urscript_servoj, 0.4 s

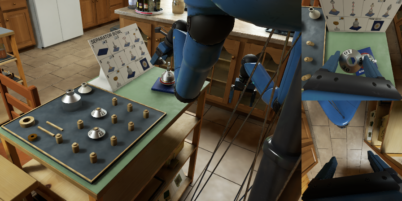R joints 17 -9 115 0 -107 31, 360 -302 879, -2 1 -100, 75 66 -1, 94. L joints -25 26 99 -23 -100 -146, 625 54 1076, 53 18 -83, 32 -95 -1, 71. Torso joints 750. Base. Camera -429 647 1579, 75 -40 -53, -45 -89 2
servoj([0.3004, -0.1501, 2.0018, 0.0009, -1.8730, 0.5462]) # right
rq_move(0) # right
servoj([-0.4428, 0.4615, 1.7351, -0.4072, -1.7372, -2.5437]) # left
rq_move(64) # left
set_torso([0.750])
set_base([0.000, 0.000, 0.0000])

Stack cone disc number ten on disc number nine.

servoj([0.3000, -0.1511, 2.0034, 0.0012, -1.8733, 0.5467]) # right
servoj([-0.5195, 0.5717, 1.4737, -0.3797, -1.5722, -2.5192]) # left
rq_move(91) # left
set_base([0.000, 0.000, 0.0002])
